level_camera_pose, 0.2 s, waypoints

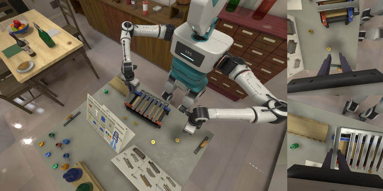R -131 811 517, -3 100 -4, 83 0 -56, 21. L 238 793 207, -1 100 0, 55 0 84, 33. Base. Camera 986, -4 86 51, 100 5 0
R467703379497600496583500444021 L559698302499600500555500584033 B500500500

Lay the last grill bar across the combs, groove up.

R473704373497600495583500445000
